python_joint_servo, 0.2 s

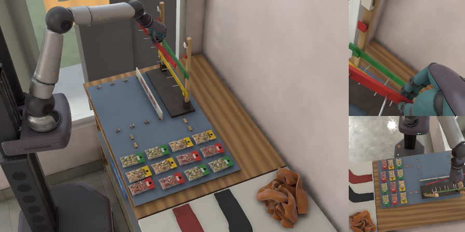R joints -35 28 -5 77 -3 42 18, 579 322 361, -7 6 -100, 96 29 -5, 1, tips 14 38 125, 24 54 126, 6 55 125, -10 42 56, -22 42 51. Torso joints 732. Base. Camera 360 -1272 1501, 14 69 -72, 98 -18 1
arm.servo_j([-0.612, 0.480, -0.092, 1.339, -0.058, 0.729, 0.308])
arm.gripper.move(0.001)
arm.move_thumb(0.014, 0.038, 0.125)
arm.move_index(0.024, 0.054, 0.126)
arm.move_middle(0.006, 0.055, 0.125)
arm.move_ring(-0.010, 0.042, 0.056)
arm.move_little(-0.022, 0.042, 0.051)
torso.move(0.732)
base.move(0.000, 0.000, 0.000)

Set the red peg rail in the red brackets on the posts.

arm.servo_j([-0.657, 0.582, -0.157, 1.097, -0.136, 0.857, 0.390])
arm.gripper.move(0.000)
arm.move_thumb(0.017, 0.056, 0.118)
arm.move_index(0.022, 0.043, 0.122)
arm.move_middle(0.005, 0.047, 0.122)
arm.move_ring(-0.010, 0.042, 0.057)
arm.move_little(-0.021, 0.042, 0.051)
